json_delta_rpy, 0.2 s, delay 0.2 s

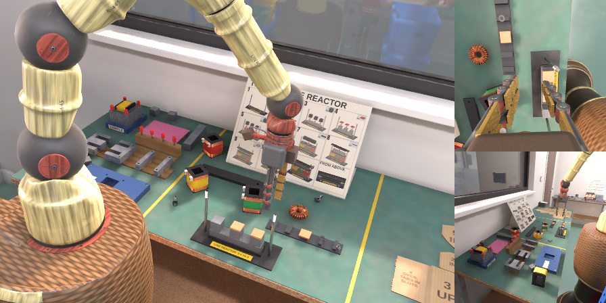R 395 -337 162, 0 0 -100, -100 -5 0, 42. Base. Camera -445 -601 878, 75 35 -56, 46 -89 6

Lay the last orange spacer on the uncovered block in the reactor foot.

{"arm": {"position": {"x": 23.5, "y": -31.9, "z": -13.7}}}
